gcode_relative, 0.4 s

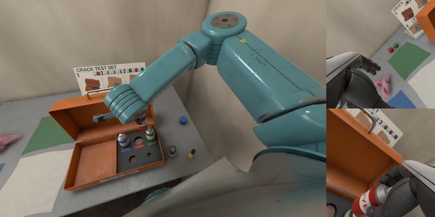R 411 -70 1041, 2 -2 -100, 90 -44 3, 37, tips 14 19 124, 22 71 125, 4 72 125. L 426 583 1193, 0 0 -100, -97 26 0, 96, tips 15 12 123, 21 -106 124, 4 -106 125. Base. Head -26 49. Camera 124 -34 1406, 60 -29 -75, -43 -90 0

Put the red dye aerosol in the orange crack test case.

T1 G91 G1 X4.6 Y38.2 Z-28.9 A-0.1 B0.1 C3.2 S22.3
